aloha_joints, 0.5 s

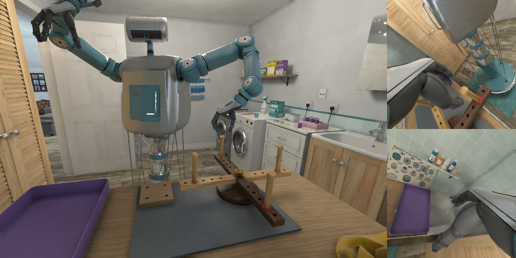R joints 123 20 -79 88 -96 99 -113, 469 -57 570, 0 0 -100, 100 0 0, 96, tips 15 -12 123, 21 106 124, 4 106 125. L joints 44 126 -87 120 148 -55 -117, 132 448 230, -2 -3 -100, -24 97 -3, 44, tips 15 -17 125, 24 -77 126, 7 -76 126. Torso joints 458. Base. Camera 914 589 431, -91 -34 -25, -35 94 0
[0.772, 2.204, -1.514, 2.093, 2.580, -0.958, -2.048, 0.46, 0.015, -0.017, 0.125, 0.024, -0.077, 0.126, 0.007, -0.076, 0.126, 2.150, 0.344, -1.380, 1.537, -1.675, 1.722, -1.966, 1.00, 0.015, -0.012, 0.123, 0.021, 0.106, 0.124, 0.004, 0.106, 0.125, 0.458, 0.000, 0.000, 0.000]

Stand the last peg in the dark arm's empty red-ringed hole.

[0.807, 2.242, -1.369, 2.052, 2.597, -1.112, -1.942, 0.46, 0.015, -0.018, 0.125, 0.024, -0.076, 0.126, 0.007, -0.076, 0.126, 2.150, 0.345, -1.380, 1.538, -1.675, 1.722, -1.966, 1.00, 0.015, -0.012, 0.123, 0.021, 0.106, 0.124, 0.004, 0.106, 0.125, 0.458, 0.000, 0.000, 0.000]
